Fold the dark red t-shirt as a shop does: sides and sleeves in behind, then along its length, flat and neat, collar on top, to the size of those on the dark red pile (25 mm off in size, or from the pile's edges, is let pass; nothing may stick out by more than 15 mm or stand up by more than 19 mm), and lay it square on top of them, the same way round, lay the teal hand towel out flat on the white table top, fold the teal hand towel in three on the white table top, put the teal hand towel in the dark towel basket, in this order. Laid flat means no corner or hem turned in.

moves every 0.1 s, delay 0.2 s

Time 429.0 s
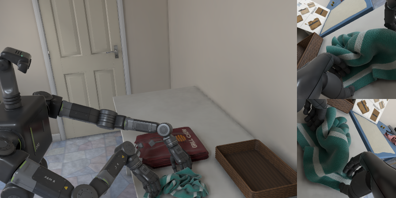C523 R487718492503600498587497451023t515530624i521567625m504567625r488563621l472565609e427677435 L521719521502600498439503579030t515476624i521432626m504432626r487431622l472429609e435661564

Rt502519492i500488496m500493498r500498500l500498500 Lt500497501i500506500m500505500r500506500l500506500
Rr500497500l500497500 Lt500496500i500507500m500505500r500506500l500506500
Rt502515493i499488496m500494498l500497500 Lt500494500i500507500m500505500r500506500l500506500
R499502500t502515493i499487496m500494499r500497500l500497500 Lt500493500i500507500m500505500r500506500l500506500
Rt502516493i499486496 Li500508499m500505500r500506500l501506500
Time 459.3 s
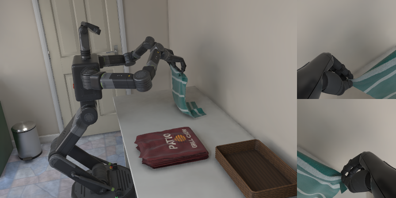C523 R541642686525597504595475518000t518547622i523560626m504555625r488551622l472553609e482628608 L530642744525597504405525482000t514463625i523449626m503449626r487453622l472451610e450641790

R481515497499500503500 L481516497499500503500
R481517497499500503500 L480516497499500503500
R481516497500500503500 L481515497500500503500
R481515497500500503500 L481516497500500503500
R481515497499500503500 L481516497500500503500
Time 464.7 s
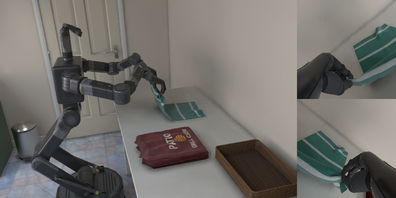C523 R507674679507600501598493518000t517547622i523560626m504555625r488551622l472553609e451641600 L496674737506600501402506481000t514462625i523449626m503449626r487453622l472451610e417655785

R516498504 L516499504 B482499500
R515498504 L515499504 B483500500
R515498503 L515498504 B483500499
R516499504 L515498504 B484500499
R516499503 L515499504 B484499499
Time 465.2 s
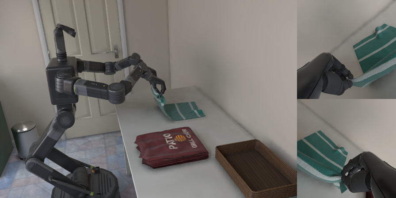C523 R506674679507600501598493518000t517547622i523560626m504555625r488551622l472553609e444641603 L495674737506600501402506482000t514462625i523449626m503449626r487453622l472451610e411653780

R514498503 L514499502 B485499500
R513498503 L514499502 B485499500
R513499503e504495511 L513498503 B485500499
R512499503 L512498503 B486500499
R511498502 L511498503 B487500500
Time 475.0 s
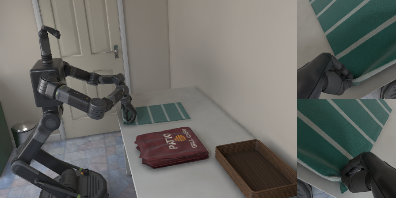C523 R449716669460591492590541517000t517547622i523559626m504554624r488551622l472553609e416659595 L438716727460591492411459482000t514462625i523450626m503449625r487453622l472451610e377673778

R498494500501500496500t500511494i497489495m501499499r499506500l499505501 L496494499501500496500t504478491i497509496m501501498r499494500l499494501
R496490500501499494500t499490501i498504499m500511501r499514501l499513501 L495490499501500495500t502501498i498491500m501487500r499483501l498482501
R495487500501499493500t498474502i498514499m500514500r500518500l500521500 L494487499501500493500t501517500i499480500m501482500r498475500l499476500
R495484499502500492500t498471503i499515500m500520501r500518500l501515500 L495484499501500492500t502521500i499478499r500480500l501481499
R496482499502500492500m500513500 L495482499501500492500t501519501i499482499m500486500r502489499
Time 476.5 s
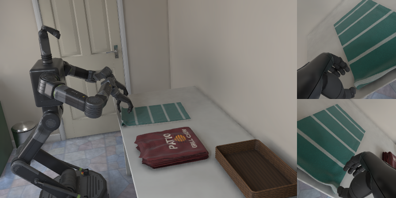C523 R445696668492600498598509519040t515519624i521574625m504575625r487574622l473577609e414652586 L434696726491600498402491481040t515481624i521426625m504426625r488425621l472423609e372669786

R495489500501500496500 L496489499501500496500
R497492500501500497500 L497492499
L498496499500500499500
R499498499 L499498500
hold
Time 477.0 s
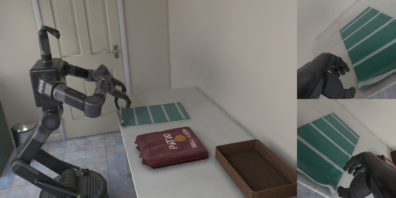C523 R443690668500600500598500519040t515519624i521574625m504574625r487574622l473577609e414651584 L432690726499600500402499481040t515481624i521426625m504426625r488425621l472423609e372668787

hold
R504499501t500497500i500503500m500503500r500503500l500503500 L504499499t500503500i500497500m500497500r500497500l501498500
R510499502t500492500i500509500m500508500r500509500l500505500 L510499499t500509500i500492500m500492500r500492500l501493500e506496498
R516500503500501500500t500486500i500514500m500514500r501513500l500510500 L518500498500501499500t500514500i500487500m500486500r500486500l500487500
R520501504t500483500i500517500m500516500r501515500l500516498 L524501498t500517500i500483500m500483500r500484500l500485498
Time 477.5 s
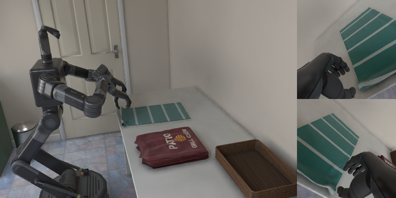C523 R444690668500600500598500519043t515518624i521576625m504576625r487576622l473579609e414651584 L433690726500600500402500481043t515482624i521424625m504424625r488424621l472422609e372668787

R525502505500501499500t500482500i500517500m500518500r500518499l500517496 L529502498500501500500t500518500i500482500m500482500r500482500l500486495
R526503505500501499500t500483499i500516499m500517500r500519499l499515494 L531503498501501499500t500515500i500483499m500483500r500484500l501491496
R526505504t500487499i500512499m500513500l500510495e505498509 L530505497500501499500t500513499i500488499m500487500r500490500l500493497
R524507504500501499500r500507500 L528506497500501499500r500493500l499493497
R523508504 L526508498500501499500r500496500l499494497
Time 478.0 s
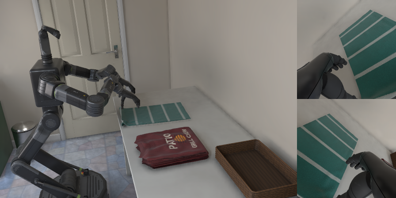C523 R457692671500600500598500517095t515492624i521602625m504602625r488603622l472601604e416651588 L448692725500600500401500483094t515507624i521398625m504398626r488398622l473403606e377667782

R521509504500501499500t500499500r500501500 L524509498500501499500
R519509503500502499500 L522510499500501499500
R517511503 L520511499500501499500
R514512503500501499500 L517512499500501499500
R512512502500501499500 L514512499500501499500
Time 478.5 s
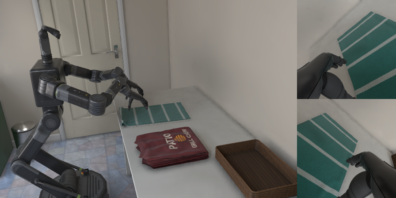C523 R469697673501600500599499515096t515488623i521604625m504606625r488607621l472605602e418652593 L461697725501600500401501485096t515512623i521396625m504394626r488393622l472396602e382667777

R510513502500501499500 L511513499500501499500
R508514501500502499500 L509514499500502499500e501502496
R505514501 L506514499e500502498
R502514501 L503514500500501499500
R500516500 L500516500
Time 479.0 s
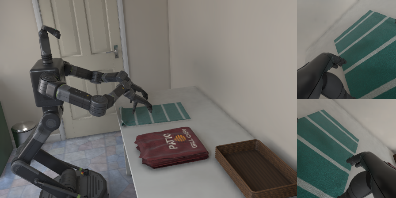C523 R475705674502600500599498513096t515488623i521604625m504606625r488607621l472605602e418656598 L469705724502600500401502488096t515512623i521396625m504394626r488393622l472396602e384668773

R499518500 L500518500500500499500
R499519500e498506502 L499519500
R499519500 L499519500
R500513500 L499514500
R499510500 L499510500
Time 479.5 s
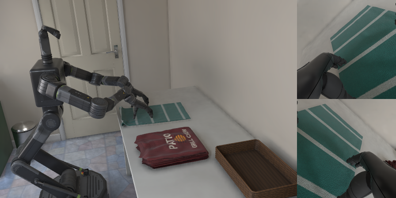C523 R475714674502600500599498513096t515488623i521604625m504606625r488607621l472605602e417659599 L469714724502600500401502488096t515512623i521396625m504394626r488393622l472396602e382672772

hold
L499500500
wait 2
R499499500
hold
L499499500
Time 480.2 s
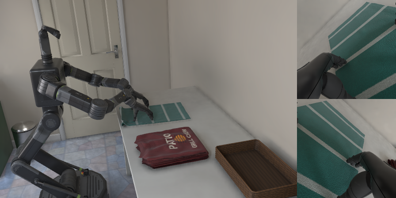C523 R475718675502600500599498513096t515488623i521604625m504606625r488607621l472605602e417661599 L469718724503600500401503488096t515512623i521396625m504394626r488393622l472396602e381673771

R499500500 L499500500
L499501500
R499500500 L499501500
R500500500 L499501499
L500501499
R499500500 L500501500
R499500500 L499501500
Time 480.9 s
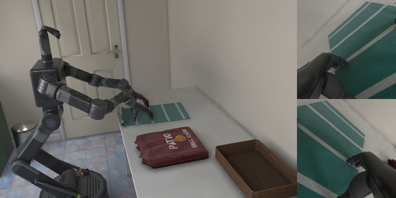C523 R475718675502600500599498513096t515488623i521604625m504606625r488607621l472605602e416661599 L469718724503600500401503488096t515512623i521396625m504394626r488393622l472396602e381674771

R499501500 L499502500
R499500500500501500500
R499500500
hold
Lt500499500
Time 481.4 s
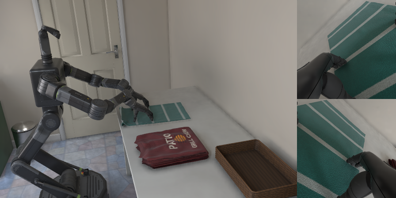C523 R475719675502600500599498512096t515488623i521604625m504606625r488607621l472605602e416662599 L469719724503600500401503488096t515513623i521396625m504394625r488393622l472396602e381674771

hold
Lt500498500
Lt500498501m500500499
Lt501497501
Li500497499
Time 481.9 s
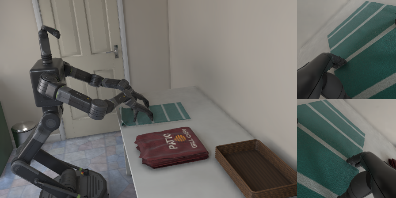C523 R475719675502600500599498512096t515488623i521604625m504606625r488607621l472605602e416662600 L469719724503600500401503488096t515513622i521396625m504394625r488393622l472396602e381674771

hold
R499500500t501500500 L498500500t501497501i500497499
R498500499 L496500500i500499500m500500501
R496500499500499500500 L494500500t501497501
R494500499 L492501500500499500500i500501500
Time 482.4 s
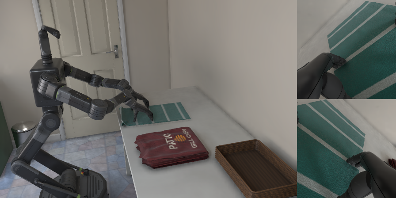C523 R475719675502600500599498512096t515488623i521604625m504606625r488607621l472605602e416662600 L469719724502600500401502488096t515512623i521393624m504393624r488393622l472396602e381674771

R492500499500499500500 L490501499t501499500
R491500499500499499500t500499500 L488501498500499500500
R490500499500498499500 L488502499500498499500
R490500499 L488501499t501500499m501502500
R491500498500499500500 L487501499500499500500t501499499
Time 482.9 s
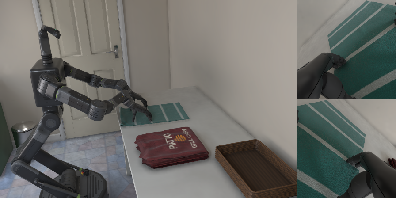C523 R472719674503600500599497514096t515488623i521604625m504606625r488607621l472605602e415662597 L465719723503600500401503486096t515509624i521394624m504393625r488393622l472396602e379675772

R491500499500499500500 L487502499500499500500m500501500
R491500499500498500500 L487502499500498500500
R490500498 L487501499t500501500
R490500498500499500500 L487501499501498500500
R491500499501499500500 L487502499
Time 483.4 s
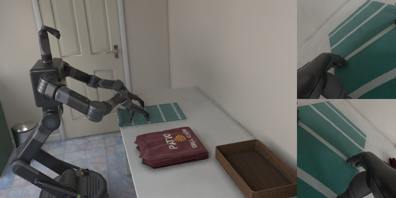C523 R468719674502600500599498517096t515488623i521604625m504606625r488607621l472605602e414663595 L460719723503600500401503484096t516507623i521394624m504393625r488393622l472396602e377677774

R491500499501498500500t500499499 L487502498500499500500
R491500499 L487501499500499500500
R491500499500499499500 L488501499500499500500
R492500499500499499500t500499500 L489502499500499500500
R493500499 L490502499500499500500
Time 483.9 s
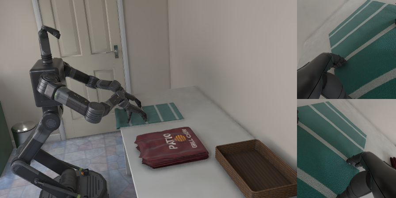C523 R464719673502600501598498519096t515488623i521604625m504606625r488607621l472605602e413663592 L454719722503600501402503482096t516507623i521394624m504393625r488393622l472396602e374678775

R495500499500499500500 L492501499500499500500
R496500500 L495501500
hold
R499500500
Lm499501501
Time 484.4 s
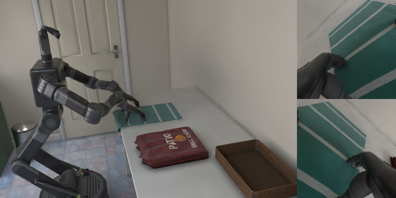C523 R461719672502600501598497520096t515487623i521604625m504606625r488607621l472605602e412663591 L451719721503600500402503480096t516507623i521394624m504393625r488393622l472396602e373679776

hold
hold
hold
Lm500501500
hold
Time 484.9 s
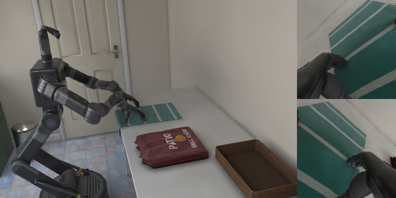C523 R461719672502600501598497520096t515487623i521604625m504606625r488607621l472605602e412663591 L451719721503600500402503480096t516507623i521394624m504393626r488393622l472396602e373679776

Rm501500500
hold
Lt500501500m500501500
hold
Rt501500500
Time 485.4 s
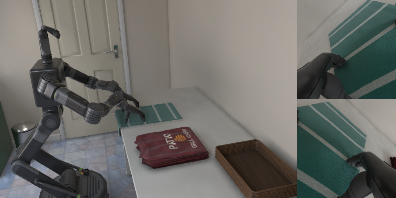C523 R461719672502600501598497520096t515487623i521604625m504606625r488607621l472605602e412663591 L451719721503600500402503480096t516507623i521394624m504393626r488393622l472396602e373679776

hold
Lm500501500
hold
Rm499500500
Rt500501500
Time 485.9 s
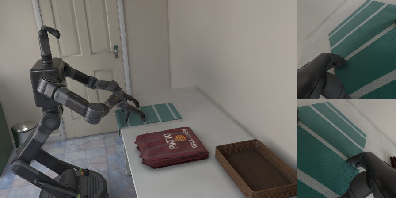C523 R461719672502600501598497520096t515487623i521604625m505607625r488607621l472605602e412663591 L451719721503600500402503480096t516507623i521394624m504394625r488393622l472396602e373679776

hold
hold
hold
hold
Rt501502501
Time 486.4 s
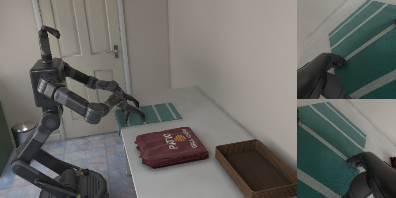C523 R461719672502600501598497520096t515487622i521604625m504607625r488607621l472605602e412664591 L451719721503600500402503480096t516507623i521394624m504394625r488393622l472396602e373679776

Rt501503501m500499500
hold
Rt501504501
hold
Rt501504501
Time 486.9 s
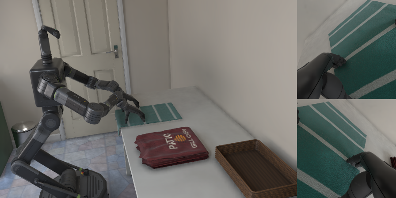C523 R461719672502600501598497520096t515488623i521604625m504606625r488607621l472605602e412663591 L451719721503600500402503480096t516507623i521394624m504394625r488393622l472396602e373679776

Rt501504501
Rm500499501
Rt501504501
Rt501504501
Rt501504501
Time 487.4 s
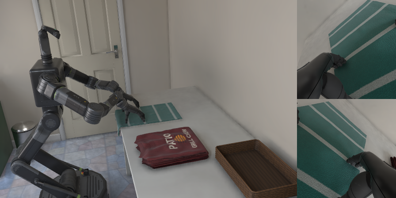C523 R461719672502600501598498520096t515489623i521604625m504606625r488607621l472605602e412663591 L451719721503600500402503480096t516507623i521394624m504394625r488393622l472396602e373679776

Rt501504501m501499500
hold
hold
Rt501502500 Lt499501500
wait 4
Rm499500499
Rt500501500
hold
Rt500502500
Rt500502501m500500501
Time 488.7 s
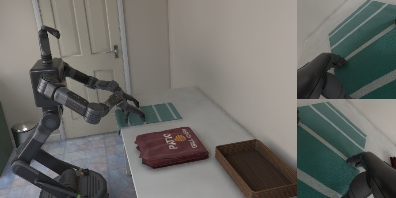C523 R461719672502600501598498520096t516491623i521604625m504606625r488607621l472605602e412663591 L451719721503600500402503480096t515508623i521394624m504394625r488393622l472396602e373679776

Lm501501500
R502499500 L500501501
R505499500 L503501501
R507500501t500501500 L506501502m500501500
R509499502 L508501502t500499500
R511499502t500502500 L510501502
R512499502 L511501502
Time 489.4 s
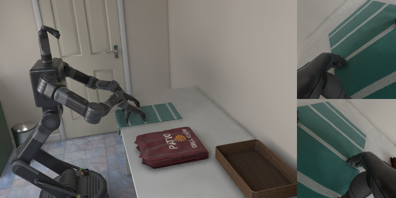C523 R463719673502600501598498520096t516490623i521604625m504606626r488607621l472605602e413663592 L453719722502600500402503480096t515510623i521394624m505395625r488393622l472396602e374679775

R512499502m501501500 L511500503m499499500
R512499503 L511500503
R512499503 L511501502m499498500
R511499503 L511500502
R511499502 L511500502m500498500
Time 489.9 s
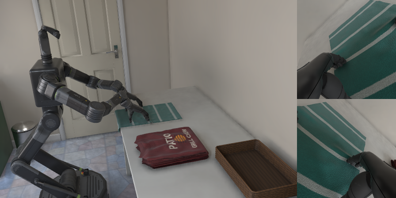C523 R469719674502600501598497520096t516491623i521604625m504606626r488607621l472605602e414663595 L458719723502600500402502480096t515510622i521394624m504395625r488393622l472396602e376678773

R511499502 L511500503
R511499502m499500499 L511500503
R511499502499500500500 L511500503
R511499502 L511500502
R510499502 L511500502
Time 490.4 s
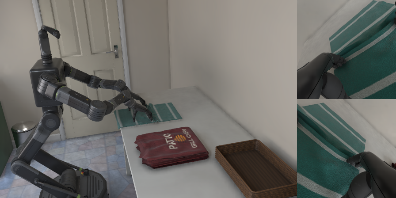C523 R474719675502600501598497520096t516491623i521604625m504606625r488607621l472605602e415663598 L464719724502600501402502480096t515510622i521394624m504394625r488393622l472396602e379677771

R510500502 L510500502m501499500
R511500502500500499500 L510500503
R511499502 L511500502
R510499502m500500501 L511500502
R509500502 L509500502
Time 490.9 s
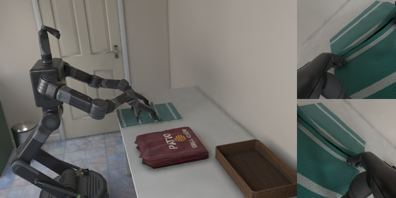C523 R480719676502600500598498520096t516491623i521604625m504606625r488607621l472605602e417662602 L470719725502600500402502480096t515510622i521394624m504394625r488393622l472396602e381676769

R507500501 L507500502
R505499501t499501500 L505500501m499499500
R503499501 L503500501
Lt501498500
Rt500501500 L500500500
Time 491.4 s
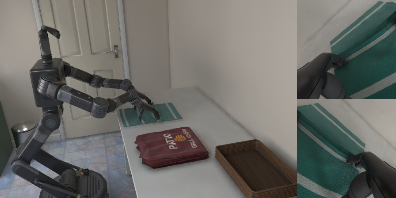C523 R485719677503600500598498520096t515491623i521604625m504606626r488607621l472605602e418662605 L474719726502600501402502480096t515510622i521394624m505393625r488393622l472396602e384674767

Rm501501499
hold
Lm500500501
hold
R500498500t501501500m499500500 L499499500
R500495500 L499495500500499500500m500500499
R499490500 L499490500t501500501
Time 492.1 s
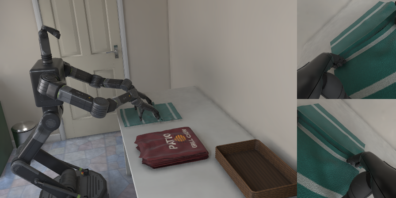C523 R485719677503600500598497520096t515491622i521604625m505607625r488607621l472605602e418662605 L475719726503600501402503480096t516508622i521394624m504393626r488393622l472396602e384674766

R499484500t500498501 L499484500t500501501
R498480500t500496501 L498480500t499503501
R497479500 L497479500t499503500
R495479499t500498500 L496479499
R493479499500500501500 L493479499
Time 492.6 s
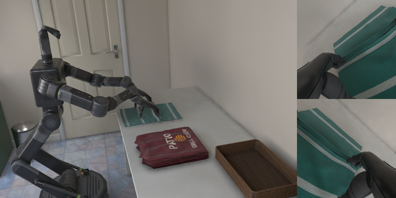C523 R485712678503600500598497520096t515489623i521604625m504607625r488607621l472605602e419659604 L475713726503600501402503479096t516511623i521394624m504393625r488393622l472396602e385673767

R490480498 L490480498500500501500t500501500
R486481498 L486481498
R483481497e500491490 L483481497
R480482496 L480482497
R477483496500500501500 L478483496500500501500
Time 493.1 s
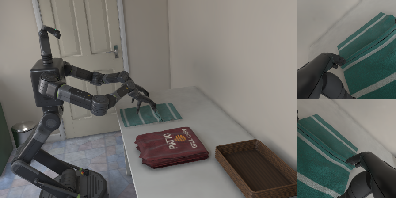C523 R480702676502600500598498520096t515488623i521604625m504607625r488607621l472605602e419655599 L469702725502600501402502479096t515512623i521394624m504393625r488393622l472396602e384670771

R475485496 L475485495e497497509
R472486496 L472486494
R469488495500500501500 L469488495500500501500
R467489495 L468489495
R468491495e496496489 L469491495
